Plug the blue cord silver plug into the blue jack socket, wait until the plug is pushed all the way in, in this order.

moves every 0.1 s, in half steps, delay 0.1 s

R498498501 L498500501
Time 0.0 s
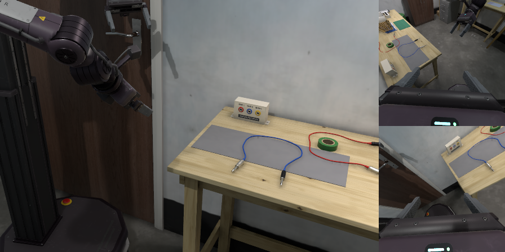C528 R466596471530561573569539439110e378518417 L454568553531563429407505464110e366539633

B502498497
B509493490
L498498501 B518485481
B526477472
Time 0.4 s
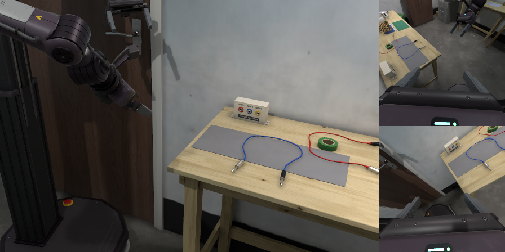C528 R466595468531562572568539438110e378518415 L456568550530563428406505466110e369539632

B533471463
B539466456
B543461451
B545458448
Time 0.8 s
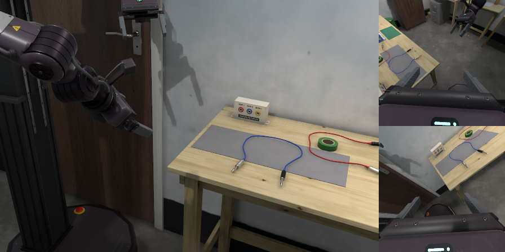C528 R470596441540562568560539430110e376518401 L470568524520563425403504477110e391539618

B546457446
B547457446
R495498503 B546458447
B543461450
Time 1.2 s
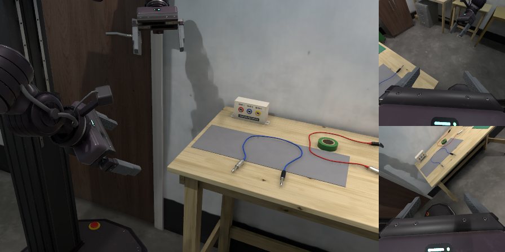C528 R469596403550561561547539421110e370518381 L482568485508563423400504494110e420539592

B539465455
B533471462
B526477471
B518484480
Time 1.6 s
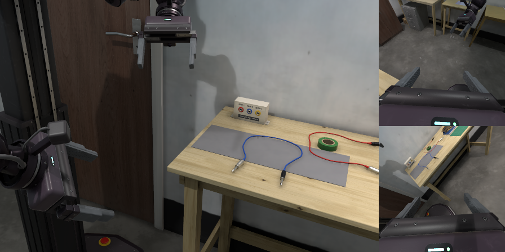C528 R464596374558561554536540416110e361518365 L488568454497563423400504507110e440539567

B510492489
hold
hold
hold
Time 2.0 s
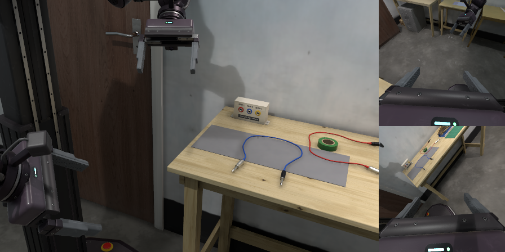C528 R462596369559561552534539415110e359518360 L488568448495563423401505510110e446539559

hold
hold
hold
hold
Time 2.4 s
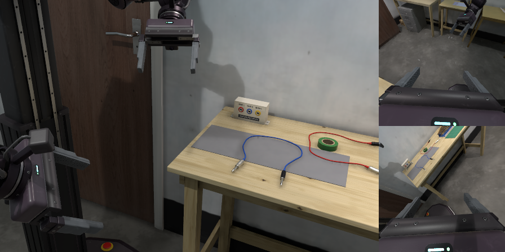C528 R462596369559561552534539415110e359518360 L488568448495563422401504510110e446539559

hold
hold
L500500504
L503502505
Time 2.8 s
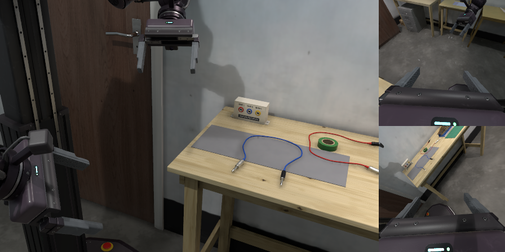C528 R462596369559561552534539415110e359518360 L488568448495563422401505510110e446539559

L511510510500502500500
L521520515502506499500
L532530525503508501500
L544542534503508501500
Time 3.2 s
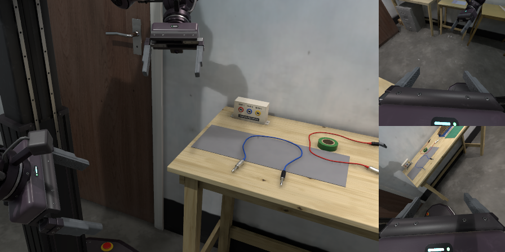C528 R462596369559561552534539415110e359518360 L492572450493564423401505513110e449539559

L555550541503510501500e552492513
L560558545504514500460e572482522
L564562548504514500460e572484515
L567562548504514500460e566490505
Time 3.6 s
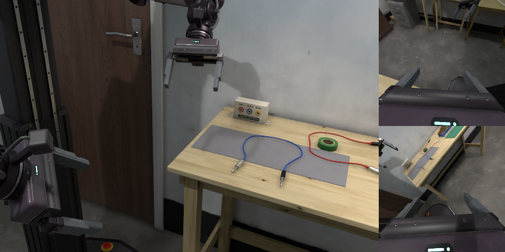C528 R462596369559561552534539415110e359518360 L504584459486566426402504522110e460537562

L566562547504514500500e581476510
L563562546504514500500e595456515
L567562548504514500500e600450507
L562556544503512501500e595450499
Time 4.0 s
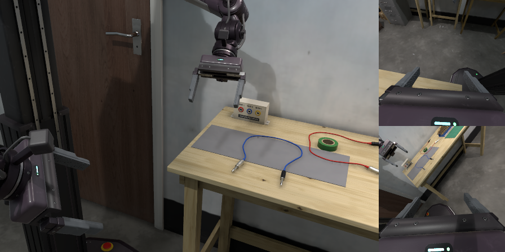C528 R462596369559562552534539415110e359518360 L519598469478568430406503533110e479531565

L550546536502510499460e586448492
L539538530502508499460e576448487
L535536528502506499460e569456479
L533538527503506501500e562468472
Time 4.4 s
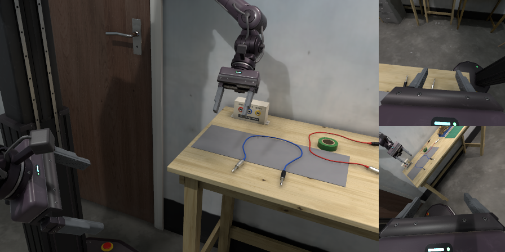C528 R462596369559562552534539414110e359518360 L531608476472569433408502540063e498520563

L529538525503508501500e555478464
L528538523502508499500e551484460
L528542523502508499500e547490453
L527550521503508501500e545504443
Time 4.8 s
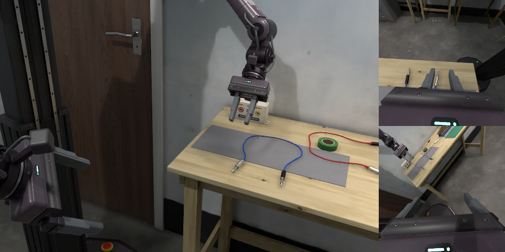C528 R462596369559562552534539415110e359518360 L538617482469569435411502545034e511514556

L526558517503510501500e541516429
L521560511504510500500e532528425
L511558503504508500500e519536428
L501550497502508499500e509536438
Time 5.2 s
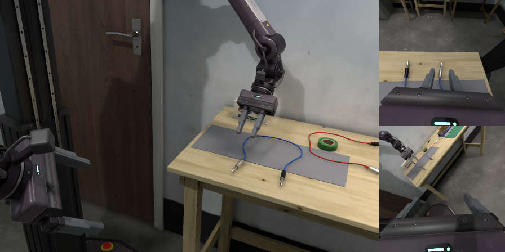C528 R463596369559562552534539415110e359518360 L544631484463570439414500552034e520519538

L494534494e504526460
L492520495502502499500
hold
L498500501500500500500
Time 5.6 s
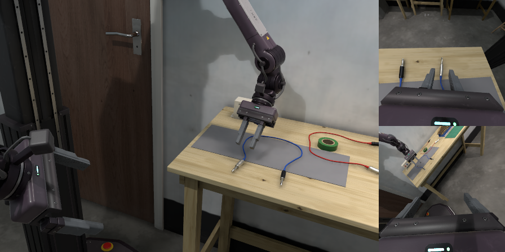C528 R462596369559562552534539415110e359518360 L544637483462571440416500554034e520523532

hold
hold
L492508495
L488520488
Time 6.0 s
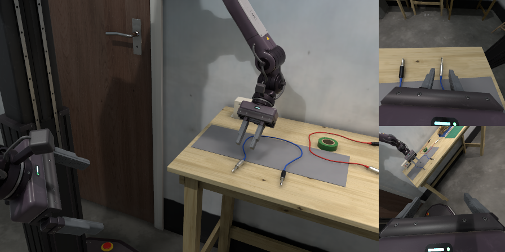C528 R462596369559562552534539415110e359518360 L544637483462571440416500554034e520523532

L485532483
L485538479500498500500e491530466
L487536482
L491526489
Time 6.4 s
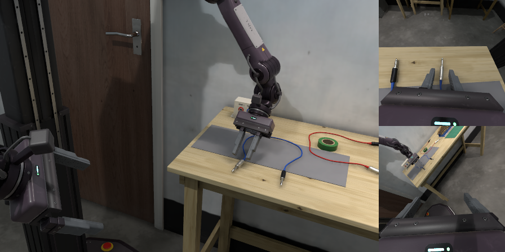C528 R462596369559562552534539415110e359518360 L541645479462570440416500554034e519528527

L494518494
L495512496
L495506499
hold
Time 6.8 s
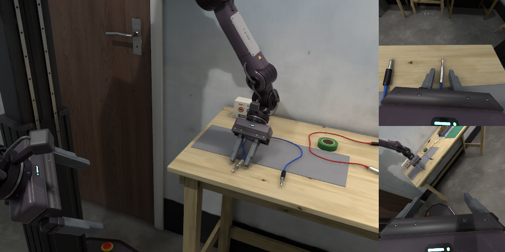C528 R462596369559562552534539415110e359518360 L540649477462570440416500554034e516533522

hold
L498498501502500499466
hold
hold
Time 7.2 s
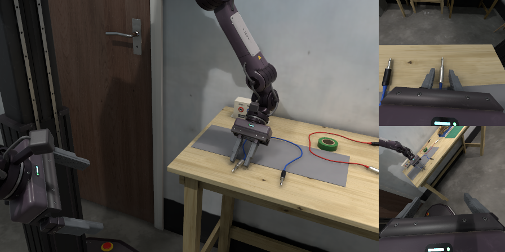C528 R462596369559562552534539415110e359518360 L540649477462571440415500553034e516533522

hold
hold
hold
hold
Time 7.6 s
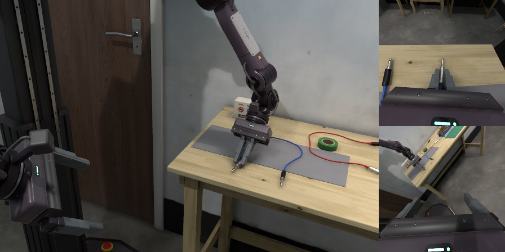C528 R462596369559562552534539415110e359518360 L540649477462571441416500553012e516532522

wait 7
L497484502
L498470504500498500500e518464534
L503460510498484501500e518450557
L504454514498468501500e505450579
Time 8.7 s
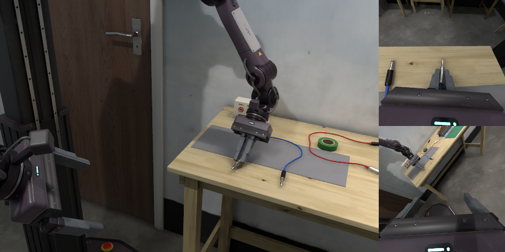C528 R462596369559561552534539415110e359518360 L540646478463571441415500553011e518528526

L507458519500450500500
L510468524499436498500
L513478529497430499500
L516482530499430498500
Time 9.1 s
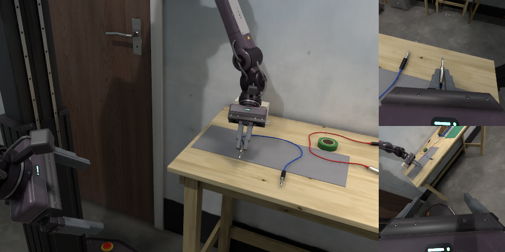C528 R462596369559562552534539415110e359518360 L542638482486571431402500520011e516519546

L516488535500430500500
L516492537500428500500
L514496538499428498500
L511498542499428498500
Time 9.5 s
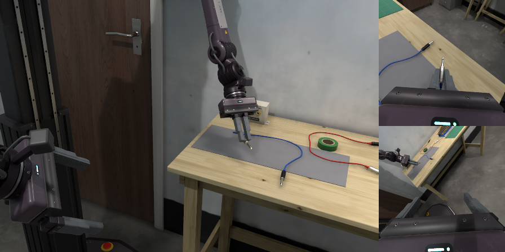C528 R462596369559562552534539415110e359518360 L545635489524571434406499466011e508515558

L508500544500430500500
L508502544502430499500
L506504545502430499500
L506504545500430500500
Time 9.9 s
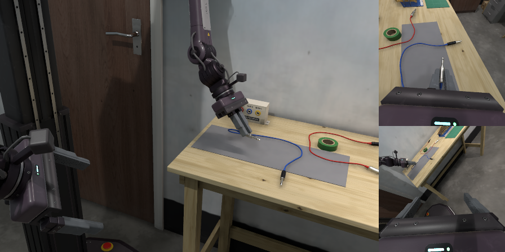C528 R462596369559562552534539415110e359518360 L548634499555571456438500422011e503517561

L505504546500430500500
L501504548502430499500
L501504548502428499500
L498504548501428502500
